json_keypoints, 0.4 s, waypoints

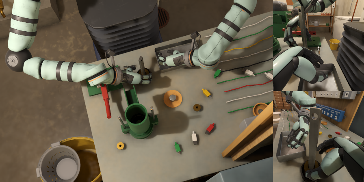R 389 12 78, -43 43 -79, 71 71 0, 55, tips 13 6 104, 20 74 105, 6 73 105. L 334 123 58, -69 -18 -70, -25 97 -1, 21, tips 13 -22 104, 20 -56 105, 5 -56 106. Base. Camera 879 -21 1303, -33 0 -94, 26 96 -9
{"right": {"points": [440.7, -40.0, 173.2, 362.4, -14.8, 78.1, 415.8, 38.3, 78.0], "thumb": [12.8, 5.5, 104.1], "index": [19.8, 73.5, 105.2], "middle": [5.8, 73.4, 104.9]}, "left": {"points": [416.0, 145.2, 142.4, 328.5, 143.2, 57.7, 339.0, 103.1, 58.0], "thumb": [12.8, -22.4, 104.3], "index": [20.3, -56.4, 105.1], "middle": [5.0, -56.5, 105.5]}, "base": [0.0, 0.0, 0.000]}

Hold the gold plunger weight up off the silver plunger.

{"right": {"points": [439.8, -39.5, 162.2, 361.0, -13.6, 67.6, 414.4, 39.6, 67.7], "thumb": [12.8, 5.4, 104.1], "index": [19.8, 73.7, 105.2], "middle": [5.8, 73.6, 104.9]}, "left": {"points": [416.0, 145.7, 141.9, 328.8, 143.8, 56.9, 339.2, 103.9, 57.1], "thumb": [12.8, -22.5, 104.3], "index": [20.3, -56.3, 105.1], "middle": [4.9, -56.4, 105.6]}, "base": [0.1, -0.2, 0.000]}
